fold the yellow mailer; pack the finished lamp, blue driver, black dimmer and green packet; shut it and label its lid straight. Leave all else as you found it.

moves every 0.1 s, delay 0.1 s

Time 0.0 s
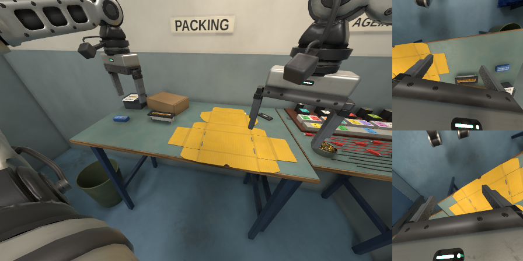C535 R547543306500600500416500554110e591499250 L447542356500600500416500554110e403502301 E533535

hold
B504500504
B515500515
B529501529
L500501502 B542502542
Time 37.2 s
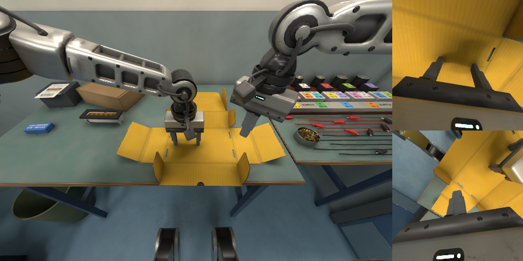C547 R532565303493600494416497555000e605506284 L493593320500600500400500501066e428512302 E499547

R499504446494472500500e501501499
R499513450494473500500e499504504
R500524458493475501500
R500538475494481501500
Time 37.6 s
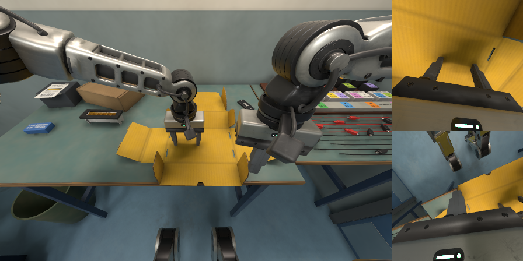C547 R532568280498599484401500517000e605507284 L493593320500600500400500501066e428512302 E499547

R499546492496488501500
R500533505
R500513513
R500496517e500496499
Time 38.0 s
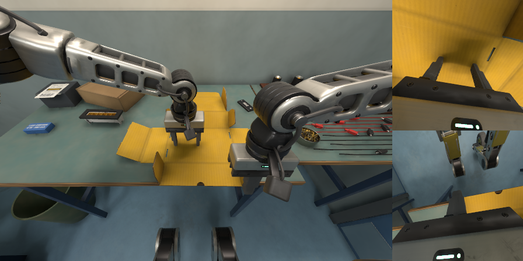C547 R532583277500598479400500501000e603516289 L493593320500600500400500501066e428512302 E499547

R500487519e499492498
R500483521502500500500e500490497
R501483524504500500500
R501485530507500500500
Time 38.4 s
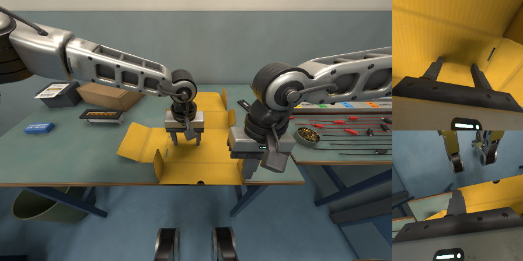C547 R532578285499598480400500501000e603513289 L493593320500600500400500501066e428512302 E499547

R501489534510500500500
R501496536510500500500
R500503535510500500500 L501507501499499500500
R500509532508500500500 L502495505499493500500
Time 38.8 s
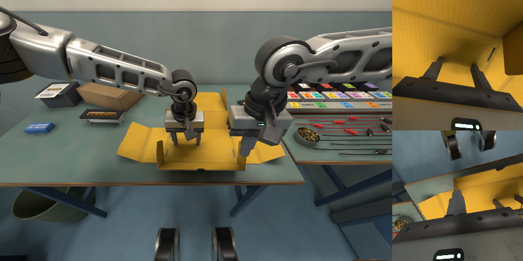C547 R532573299499600493400500502000e603511288 L493593320500600500400500501066e428512302 E499547

R501512526506500500500e497502503 L503481510500486499500
R501514518 L504469513501483499500
R501514511 L503467511500482500510
R501512505 L500470509498476500500e502483495
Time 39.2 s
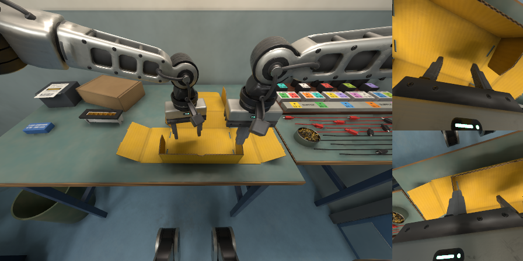C547 R532576309500600501400500502000e602511289 L494584324501600500402501481066e429509301 E499547

L496472506498469500510e500481493
L492474505498466501500
L490476506497466501508
L487480509497466501500
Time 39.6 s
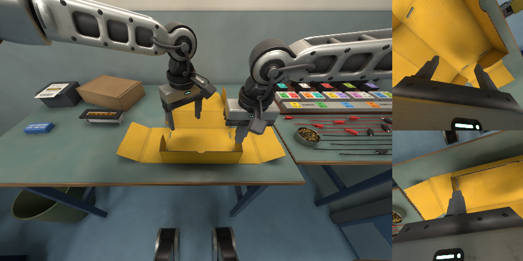C547 R532576310499600501400499501000e601512289 L492572326500600497421499439092e429501298 E499547

L483485511497466502508
L479493513497466503500
L477499514497466503500e493496496
L476503514497466503500e494496496
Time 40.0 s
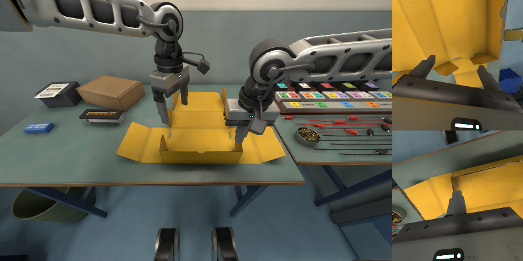C547 R532576310499600501400499501000e601512289 L484567331500600493462493408100e426498296 E499547

L478505514498468503500
L487516509499480502500
L496525501
L500515489
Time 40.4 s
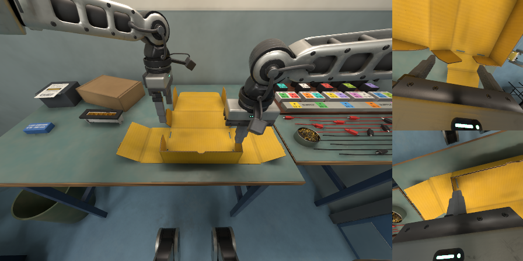C547 R532576310500600501400499501000e601512289 L477571336500599490499490401100e424498295 E499547

L500500478500500500504
L500497471502500500500
L500501469504501500485
L500507472505501500500
